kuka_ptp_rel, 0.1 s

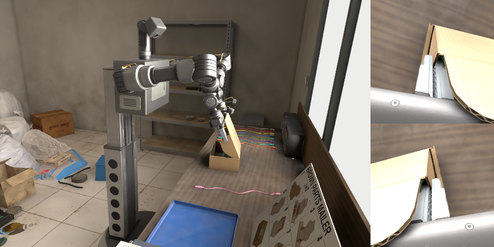R joints 104 10 -114 114 -70 -21 12, 529 -86 175, 43 1 -90, 1 -100 0, 2. L joints 104 15 -115 119 -71 -23 14, 522 127 176, 43 1 -90, 3 -100 0, 2. Torso joints 835. Base. Camera 637 -1297 611, -25 93 -29, 96 27 3

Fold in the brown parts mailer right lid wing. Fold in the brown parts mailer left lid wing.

R: PTP_REL {A1 -0.23, A2 -3.20, A3 -3.45, A4 2.23, A5 -1.05, A6 -5.44, A7 6.85}
R: GRIP(3.0)
L: PTP_REL {A1 -0.10, A2 -3.79, A3 -4.10, A4 2.68, A5 -1.20, A6 -6.34, A7 8.48}
L: GRIP(3.0)
SET_torso({t1 1.3})
